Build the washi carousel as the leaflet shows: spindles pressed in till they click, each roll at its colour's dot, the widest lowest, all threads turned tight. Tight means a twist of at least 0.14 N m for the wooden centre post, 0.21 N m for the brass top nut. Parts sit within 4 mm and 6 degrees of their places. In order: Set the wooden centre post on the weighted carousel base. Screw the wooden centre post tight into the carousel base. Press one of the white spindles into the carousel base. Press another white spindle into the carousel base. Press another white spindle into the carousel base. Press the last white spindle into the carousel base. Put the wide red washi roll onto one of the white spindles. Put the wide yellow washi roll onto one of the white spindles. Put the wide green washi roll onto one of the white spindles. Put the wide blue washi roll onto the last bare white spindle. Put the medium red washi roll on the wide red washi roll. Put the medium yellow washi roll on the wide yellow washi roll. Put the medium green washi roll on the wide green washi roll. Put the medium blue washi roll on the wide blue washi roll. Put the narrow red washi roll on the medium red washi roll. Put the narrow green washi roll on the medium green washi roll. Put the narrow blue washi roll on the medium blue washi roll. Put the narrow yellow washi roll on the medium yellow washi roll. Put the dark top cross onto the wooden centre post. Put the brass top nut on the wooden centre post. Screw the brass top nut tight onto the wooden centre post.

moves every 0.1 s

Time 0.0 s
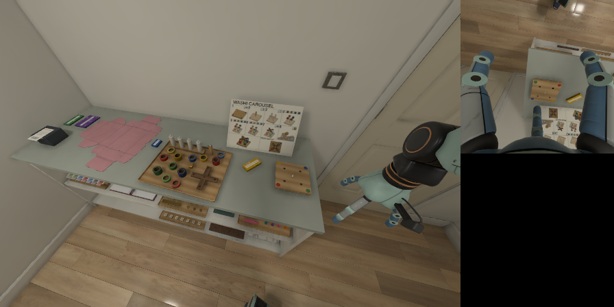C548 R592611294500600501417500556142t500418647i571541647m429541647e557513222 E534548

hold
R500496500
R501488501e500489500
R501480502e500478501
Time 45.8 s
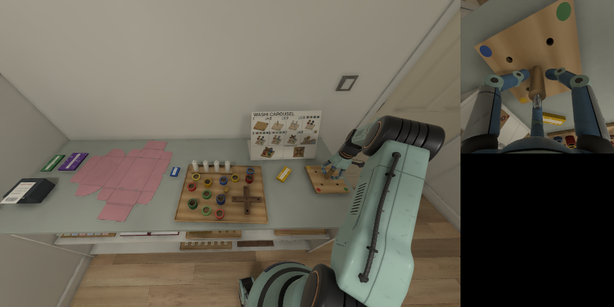C548 R637675369500600500421500438032t500476647i521512647m479512646e595562311 E492548

R500500500500503500500
R500500500500506500500t500506500i496498500m504498500
R499500500500509500500t500506500i495498500m505497500
R499500499500514500500t500501500i495498500m505497500
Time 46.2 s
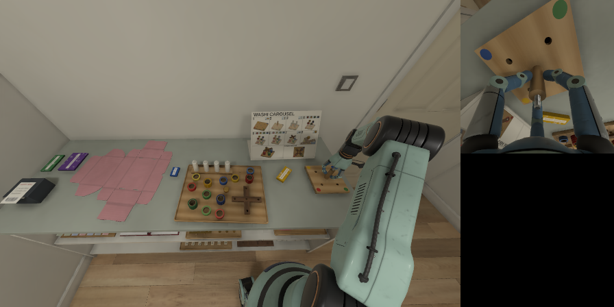C548 R637675369500600501416500445022t500482647i517510647m483510647e595562311 E492548

R500500499500528500500t500500499i495497500m505497500
R500500499500544500500t500506498i496498498m504497498
R500500500500551500500t500513494i489494493m511493493
R500500500500554500500t500519491i483491489m518489488
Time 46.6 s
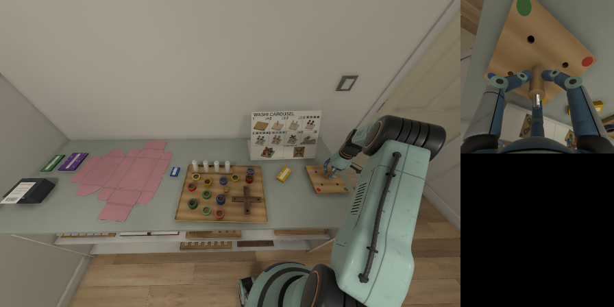C548 R637675369500600501400500500019t500483647i515508647m484509647e595562311 E492548

R500500500500554500500t500519491i481490489m520488488
R500500500500553500500i482490489m519488488
R500499500500553500500t500517492m519487488
R500499500500552500500
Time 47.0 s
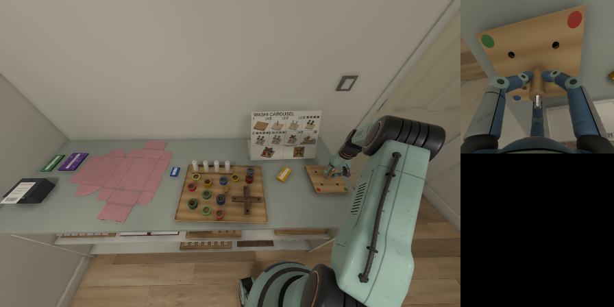C548 R637675369500600501431500573018t500484647i514509646m485510647e595562311 E492548

R500500500500552500500
R500500500500554500500
R500499500500553500500
R500499500500553500500
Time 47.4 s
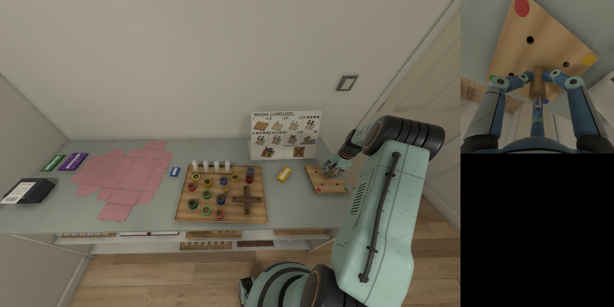C548 R637675369500600500504500600018t500484647i514508646m485510647e595562311 E492548

R500500500500553500500
R500500500501553500500
R501499500501553500500
R501499500500553500500
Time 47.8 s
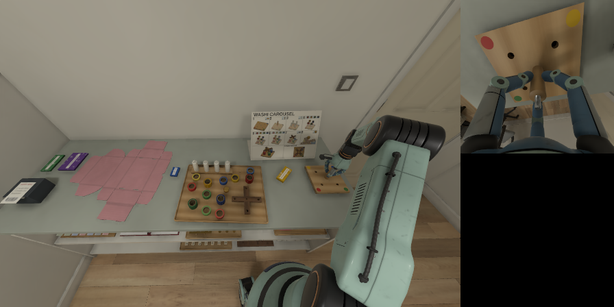C548 R637675369500600501575499566018t500484647i515508646m485510647e595562311 E492548

R501500500500553500500m518486488
R501500500500552500500
R501499499500553500500
R500500500500553500500i480493489m516483488
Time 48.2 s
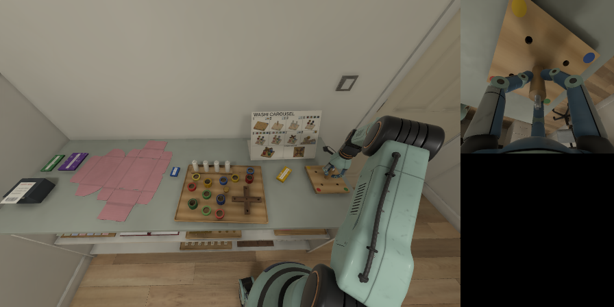C548 R637675369500600501600500492018t500484647i517504646m488512646e595562311 E492548

R500499500500553500500i478496489m514481488
R500500500500488500500i476499490m512480489
R501500500i475501489m512479489
hold
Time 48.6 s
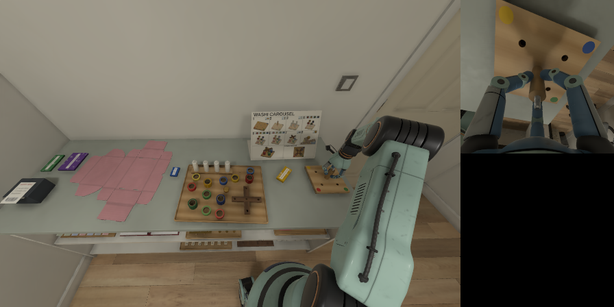C548 R637675369500600501599500483017t500484647i515505646m484509646e595563311 E492548

Ri479498490m517484488
hold
R500500498500502500500t500520489i475495486m523481483
R500500498500507500500t500527483i466490477m531477474
R500500498500512500500t500528482i465490475m532476472
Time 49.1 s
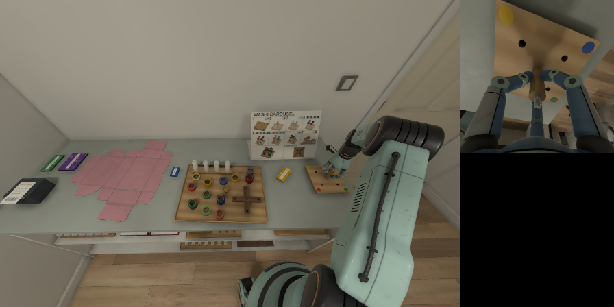C548 R637675369500600501598500481017t500484647i515505646m484509646e595562311 E492548

R500500498500514500500t500528482
R501500498500514500500i464491474
R501499499500511500500
R501499499500508500500i463493475m529473472
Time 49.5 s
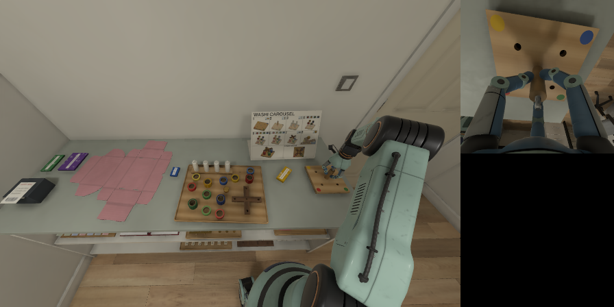C548 R637675369500600501593500463017t500485646i516504646m486511646e595562311 E492548

R500500500500498500500
Ri462494475m529472472
hold
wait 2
R500499499t500517491i475493486m519481486
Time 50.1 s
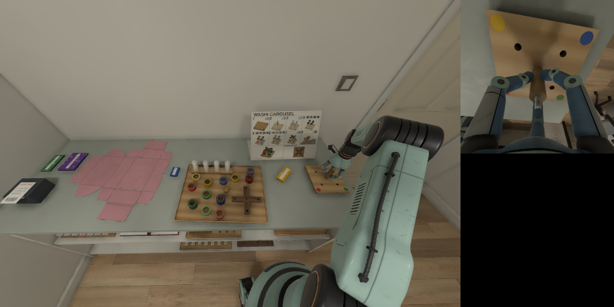C548 R637675369500600501594500465016t500485646i516505646m486510646e595562311 E492548

R500498499t500503499i495499499m504496499
R500496499t500498500i501501500m499501500
R500491500t500497500i503502500m497502500
R500482500t500492499i505505499m493503499
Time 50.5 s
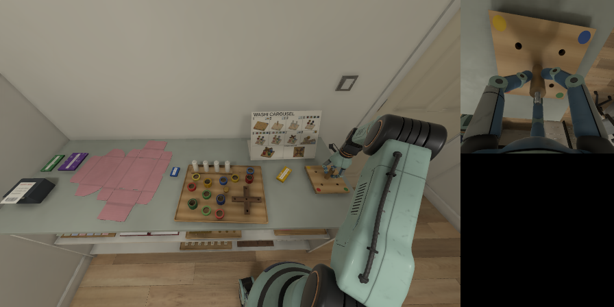C548 R637673369500600501593500464022t500482647i518505647m484511647e595561311 E492548

R499472500t500486499i509509499m488505499
R495462500500498500500t500489500i507508500m492503500
R487457501500496500500t500495500
R471467503500491500500
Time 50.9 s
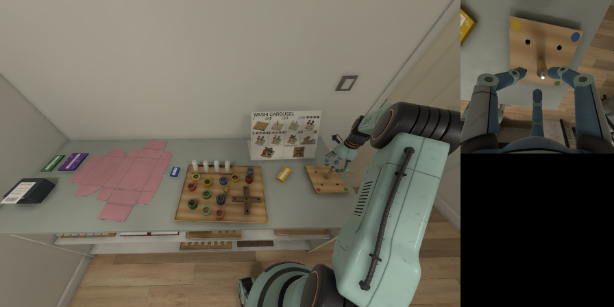C548 R634658370500600501594500467043t500470646i526513646m475515646e591552307 E492548

R457481504499487500500i500501500
R450492505499485500500
R447498505500484501500
R446500505500483501500
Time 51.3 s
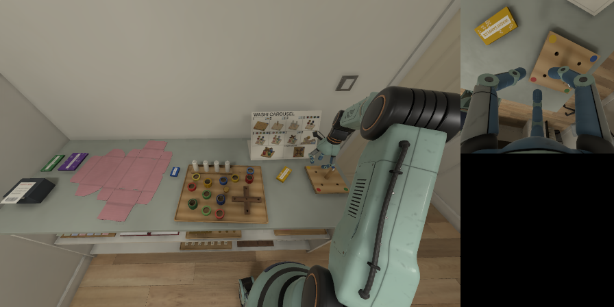C548 R610653372500600501600500492043t500470646i526514646m474515646e579543306 E492548

R448500505500484500500
R448501505500484500500
R449501504499484501500
R449501505499485501500
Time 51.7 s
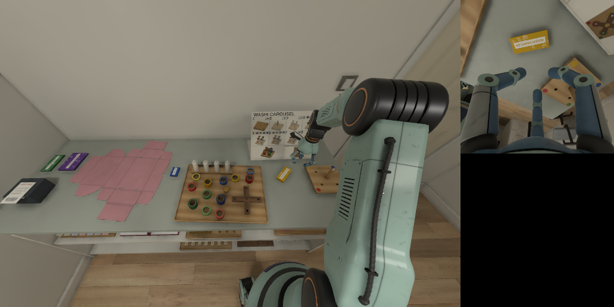C548 R587653374500600501599499517043t500470646i526514646m474515646e568539307 E492548

R448500505500484501500
R448500505500484501500
R448501504500484500500
R448501505500484500500
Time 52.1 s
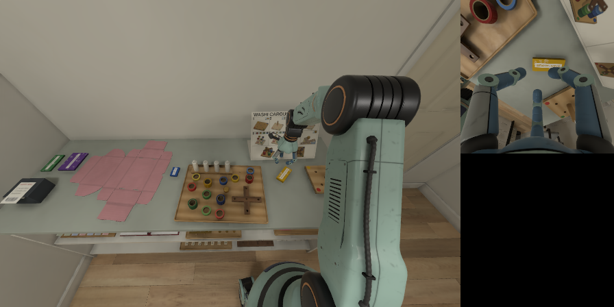C548 R567653376501600501593499537043t500470646i526514646m474515646e557538307 E492548

R447501505500484501500
R448501505500484501500
R449501505500485501500
R448501505500484500500
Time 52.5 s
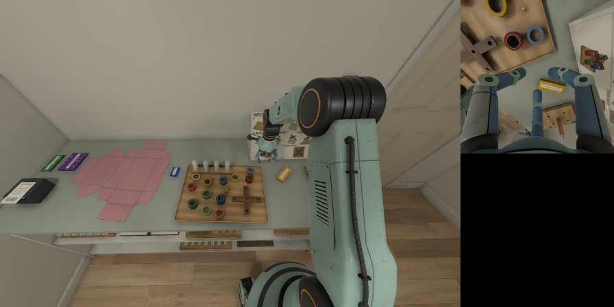C548 R540654378500600501579499561043t500470646i526514646m474515646e546539308 E492548

R448501504500484500500
R448500505500484501500
R448501505500484501500
R448502505500484501500
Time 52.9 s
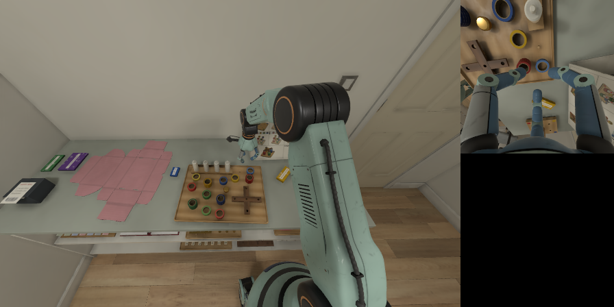C548 R517654380500600500562500579043t500470646i526514646m474515646e535542310 E492548

R448503505500484501500
R453506504500486500500
R460508504501488500500
R472511503501491501500
